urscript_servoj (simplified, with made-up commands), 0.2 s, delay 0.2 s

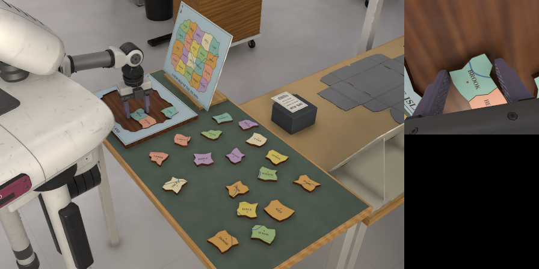R joints -81 103 96 99 78 82 -84, 680 277 25, 0 -1 -100, 93 -38 0, 60. Torso joints 576. Base. Camera -172 -760 973, 59 51 -62, 65 -76 -1
servoj([-1.4198, 1.7952, 1.6835, 1.7241, 1.3577, 1.4297, -1.4585])
rq_move(116)
set_torso([0.576])
set_base([0.000, 0.000, 0.0000])

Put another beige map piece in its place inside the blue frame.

servoj([-1.4212, 1.8133, 1.6638, 1.7271, 1.3374, 1.4455, -1.4618])
